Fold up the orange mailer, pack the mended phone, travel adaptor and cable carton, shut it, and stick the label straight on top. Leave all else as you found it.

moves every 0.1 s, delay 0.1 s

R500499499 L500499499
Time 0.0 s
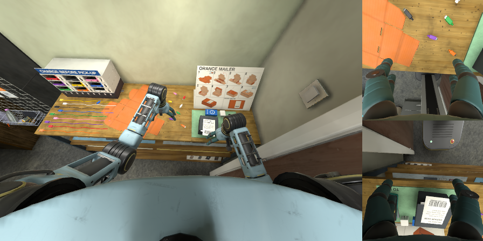C562 R553663308500600500400500498111t519434631i519566631m481566631r481434631e570614234 L472658343500600500600500502112t519566631i519434631m481434631r481566631e445606272

B500503500
B501510498
L498500499 B501521497
R496499499 B502532495
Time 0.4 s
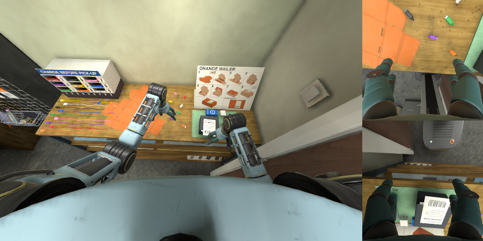C562 R552663308499600500400499498111t519434631i519566631m481566631r481434631e570614234 L472657344499600500600501502112t519566631i519434631m481434631r481566631e444605272

B503542494
B504550493
B504557492
B504561491
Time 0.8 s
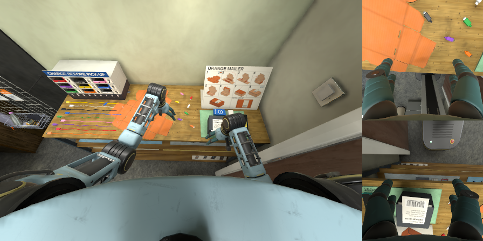C562 R552663308500600500400500498111t519434631i519566631m481566631r481434631e573614234 L472658344500600500600500502112t519566631i519434631m481434631r481566631e447606272

B504564490
B504565491
B504565491
B505563491
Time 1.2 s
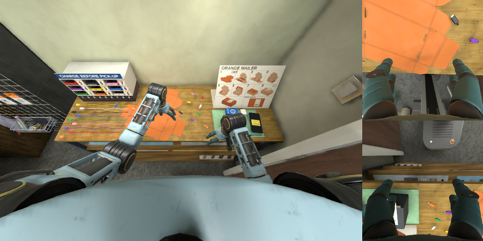C562 R553663308500600500400500498111t519434631i519566631m481566631r481434631e574614234 L472658344500600500600500502112t519566631i519434631m481434631r481566631e448605272

B504559491
B504553492
B503545493
B502536495
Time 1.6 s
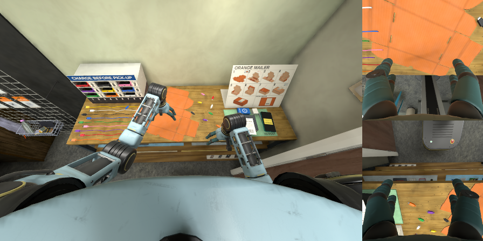C562 R553663308500600500400500498111t519434631i519566631m481566631r481434631e574614234 L473658344500600500600500502112t519566631i519434631m481434631r481566631e449605272

B501526496
B501515498
hold
L503499499
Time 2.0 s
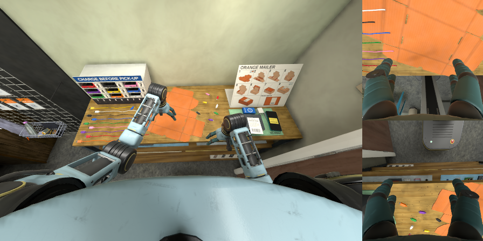C561 R554663308500600500400500498111t519434631i519566631m481566631r481434631e572614234 L473658344500600500600500502112t519566631i519434631m481434631r481566631e447606272

hold
hold
hold
hold
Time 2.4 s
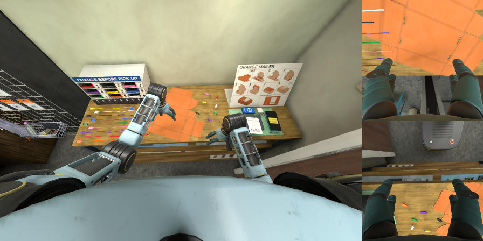C562 R553663308500600500400500498111t519434631i519566631m481566631r481434631e570614234 L472658343500600500600500502112t519566631i519434631m481434631r481566631e444606272

hold
hold
hold
R498495505500498501500t500502500i500498500m500498500r500502500 L501495501500509500500t500498500i500503500m500503500r500497500
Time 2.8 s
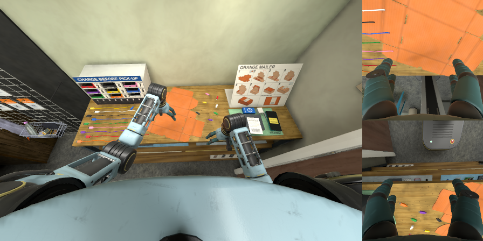C562 R553663308500600500400500498111t519434631i519566631m481566631r481434631e571614234 L473658343500600500600500502112t519566631i519434631m481434631r481566631e445606272

R495489512500495501500t500512500i500488500m500488500r500512500 L500491503500520500500t500495500i500505500m500505500r500495500
R491484519501493501500 L500487505500531500500t500495500i500505500m500505500r500495500
R490481524501491502500t500511500i500489500m500489500r500511500 L500484506500537500500t500495500i500505500m500505500r500495500
R489479526501490502500t500511499i500490499m500490499r500510499 L501482507500540500500t500497501i500504501m500504501r500496501
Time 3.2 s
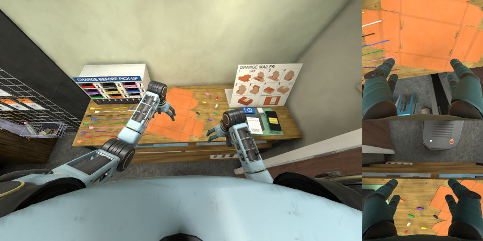C562 R551660313499600500400499492094t519445631i519555632m481555632r481445632e570614238 L473655345500600500598500479106t519561631i519439631m481439631r481561631e444605274

R489478526501490502500t500511500i500489500m500489500r500511500 L502481507500541500500t500490502i500516503m500516503r500484503
R489478526501490502500t500511500i500489500m500489500r500511500 L502482506500541500500t500496500i500506501m500506501r500494501
R489478526501490503500t500512500i500488500m500488500r500512500 L502482506500541500500t500491501i500514502m500514502r500486502
R489479526501490503500t500512500i500489500m500489500r500511500 L501482506500541500500t500504499i500493498m500493498r500507498
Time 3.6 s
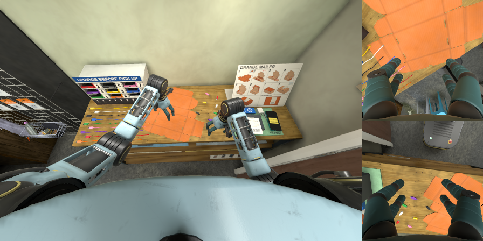C562 R547653322497600500402497480069t519458631i519543631m481543631r481457631e570614248 L473649347499600500577501436089t519554632i519449633m481449633r481551633e441602278

R489479526502490503500t500512500i500489500m500489500r500511500 L501482507499541500500t500505499
R489479526502490502500t500512500i500488500m500488500r500512500 L501481507499541499500
R489478526502490502500t500512500i500488500m500488500r500512500 L501482507499542499500
R489478526502490502500t500506500i500487500m500487500r500513500e492491530 L501481506500542499500
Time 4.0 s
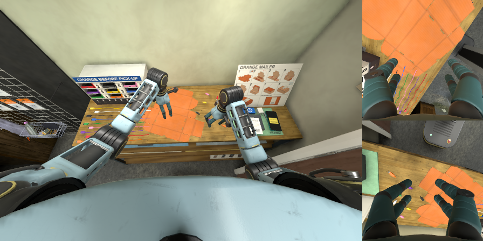C562 R544646331493600501405494469040t519474631i519530632m481530632r481470632e569612258 L474643350499600500538500408098t519557631i519443632m481443632r481557632e438598282

R489478526502490502500t500505500i500494500m500494500r500506500 L501481506500542500500
R489478526502490502500i500494500m500494500r500506500 L501481506500541500500
R489478525502490502500t500506499i500493498m500493498r500507498 L501482506500541500500
R489479525502490502500t500501499i500498499m500498499r500502499 L502482506500541500500
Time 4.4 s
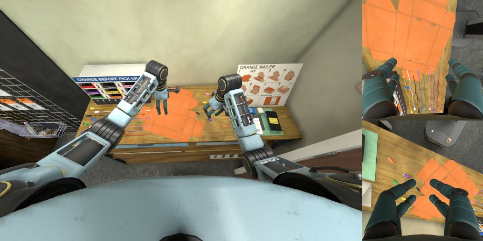C562 R540639340491600502410493458024t519480631i519521631m481521631r481479631e567609268 L475637352499600500490500400100t519558631i519442631m481442631r481558631e436594286

R489479526502490502500t500499500 L501482507500541500500
R489478526502490502500t500498501 L501481507500541500500
R489478526502490502500 L501482507500542500500
R489478526502490502500 L502482506500542500500
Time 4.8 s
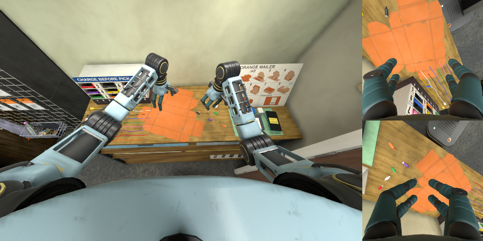C562 R536632349488599502416491447022t519481631i519519631m481519631r481481631e565603277 L475631355499600500445500416100t519558631i519442631m481442631r481558631e435589290

R490478526503491502500 L502482506500542500500
R490478525503491503500 L501481506500541500500
R490479525503491502500 L501481506500541500500
R489479526503490502500 L501481506499541500500
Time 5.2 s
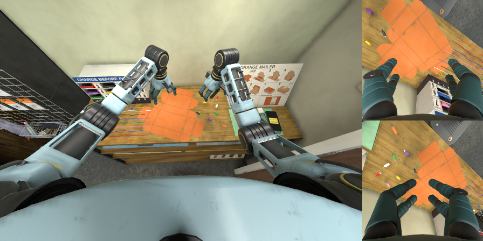C562 R533625358486599503422491438022t519481632i519519631m481519631r481481631e563597286 L476625357499600500412500452100t519558631i519442631m481442631r481558631e434584294

R489478526503490502500 L502482506499541500500
R489478526503490502500 L501482507500541500500
R489478525503490502500 L501482507500541499500
R491481521503492502500 L501484505500536500500
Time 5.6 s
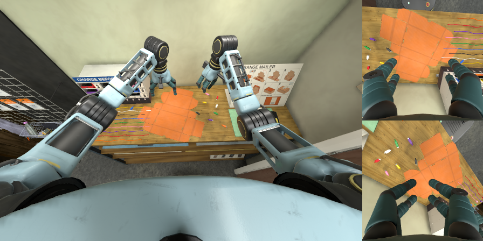C562 R529618367483598504430491429022t519481632i519519631m481519631r481481631e560588294 L476619360500600500400500498100t519558631i519442631m481442631r481558631e434578297

R493485516502494501500 L501487503500529500500
R495490509502496501500 L501491501500518500500
hold
hold
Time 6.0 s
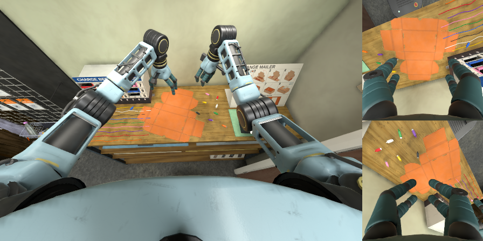C562 R527613373481598504436491424022t519481632i519519631m481519631r481481631e557580299 L477615362500600500404500530100t519558631i519442631m481442631r481558631e434574299

hold
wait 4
R500499497 L499499497
hold
hold
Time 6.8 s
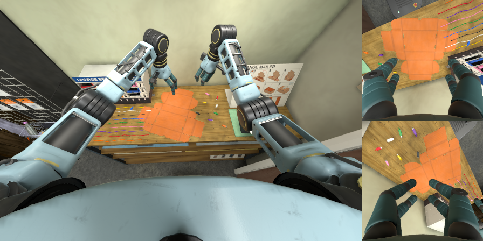C562 R527613373481598505436492424022t519481632i519519631m481519631r481481631e557580299 L477615362500600500405500530100t519558631i519442631m481442631r481558631e434574299

hold
hold
R500500498 L500501498
R500503498e496501501 L500504498e500500502
R500508498e496506501 L500508498e500505502
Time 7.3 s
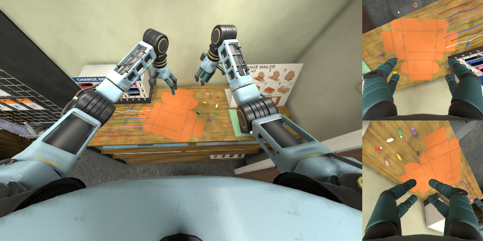C562 R527613373481598505436492424022t519481632i519519631m481519631r481481631e557580299 L477615361500600500405500530100t519558631i519442631m481442631r481558631e434574299

R500514498e497512502 L499513499e500511502
R500519499e498517502 L500519499e502518501
R500524499e499521502 L500524499e502523501
R500529499e499524501 L500529498e502526500
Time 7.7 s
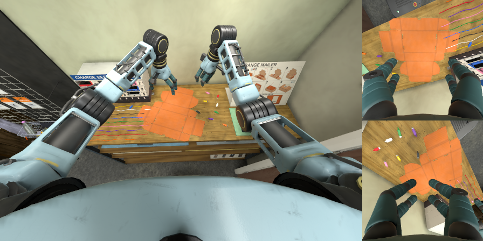C562 R527613373481598505436491424022t519481632i519519631m481519631r481481631e557579299 L477615361500600500405500530100t519558631i519442631m481442631r481558631e433572299

R500531498e499525501 L500531498e502527500
R500529498e499524501 L500529498e502526500
R500526498e499523501 L500526498e502525501
R500525498e499523502 L500525498e502525501
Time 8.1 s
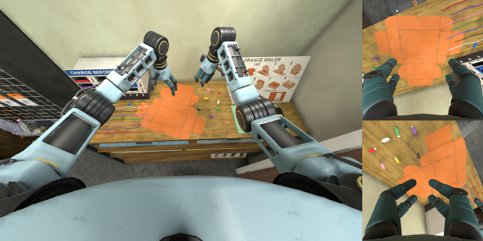C562 R527615373481598505436491424022t519481632i519519631m481519631r481481631e557580298 L477617361500600500405500530100t519558631i519442631m481442631r481558631e433573299

R500526498e499523502 L500525498e502525501
R500525498e499523502 L500525499e502525501
R500526498e499523502 L500526499e502525501
R500525498e499523502 L500525499e502525501
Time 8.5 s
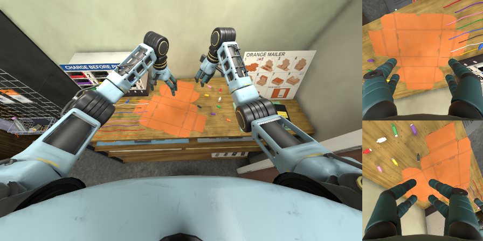C562 R527615373481598505436491424022t519481632i519519631m481519631r481481631e557580298 L477617361500600500405500530100t519558631i519442631m481442631r481558631e434573299

R500524498e499523502 L499524498e501525501
R500523498e499523502 L499524498e501524501
R500525499e499523502 L499525498e501525501
R500525499e499523502 L500525499e502525501
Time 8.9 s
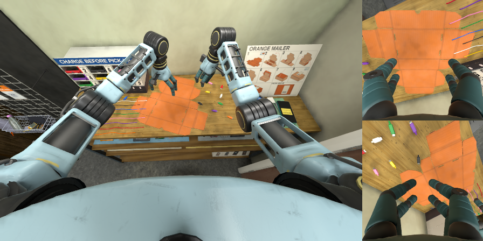C562 R527615373481598505436491424022t519481632i519519631m481519631r481481631e557580298 L476617361500600500405500530100t519558631i519442631m481442631r481558631e433573299

R500527499e499524502 L500526499e502526501
R500525498e499524502 L500525499e502526501
R500526498e499524501 L500526498e502526501
R500525498e499523501 L500525498e502525501
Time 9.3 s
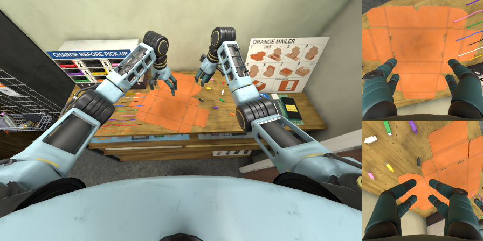C562 R527615373481598505436491424022t519481632i519519631m481519631r481481631e557580299 L476616361500600500405500530100t519558631i519442631m481442631r481558631e433573299

R500525498e499523501 L500526498e502524501
R500524498e499522502 L500524499e502524501
R500525499e499523502 L500525499e502524501
R500524499e499523502 L500524499e502525501
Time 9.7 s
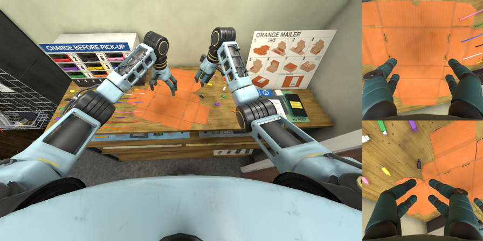C562 R527615373481598505436491424022t519481632i519519631m481519631r481481631e557580299 L477617361500600500405500530100t519558631i519442631m481442631r481558631e434573299

R500526499e499524502 L500526498e501526501
R500526498e499525501 L500526498e501526501
R500526498e499525501 L500526498e501526501
R500525498e499524501 L500525499e502526501
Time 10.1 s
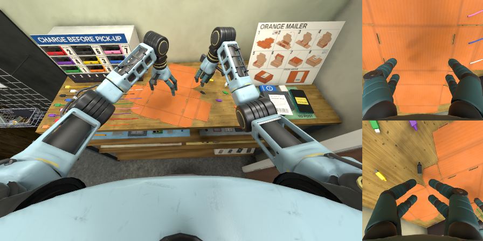C562 R527615373481598505436491424022t519481632i519519631m481519631r481481631e557580299 L477616361500600500405500530100t519558631i519442631m481442631r481558631e434573299

R500523499e499523502 L500523499e502525501
R500519499e498521503 L500519499e502523502
R500513499e499515503 L499513499e501516501
R500507498e500508502 L499507499
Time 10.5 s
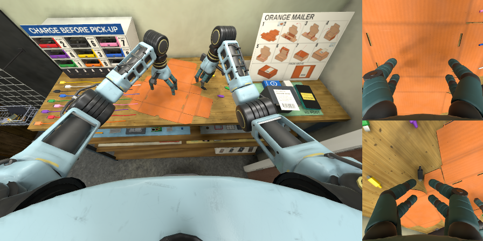C562 R527613373481598505436491424022t519481632i519519631m481519631r481481631e557579299 L477615361500600500405500530100t519558631i519442631m481442631r481558631e434572299

Re500502501
L500501498
hold
R500500499
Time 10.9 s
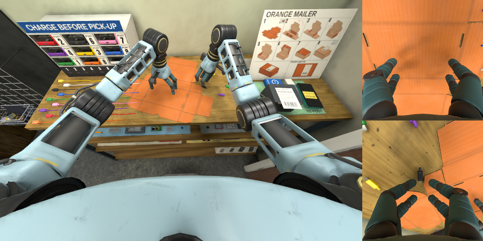C562 R527613373481598505436492424022t519481632i519519631m481519631r481481631e557580299 L477615361500600500405500530100t519558631i519442631m481442631r481558631e433573299

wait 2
R500509500500501500500 L499508500
R500517501499502500500 L499515501
R500520501 L499517501
R500516500 L500514500
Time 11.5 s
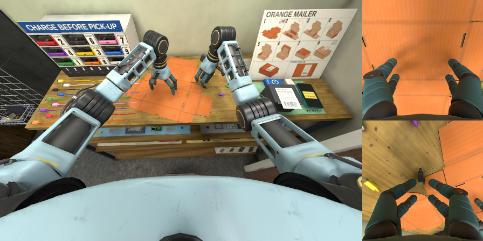C562 R527615373481598505435491424022t519481632i519519631m481519631r481481631e557580299 L476617362500600500405500530100t519558631i519442631m481442631r481558631e434574299

R499509499 L500508499
hold
hold
Rt500506500i500496501m500496501r500504501
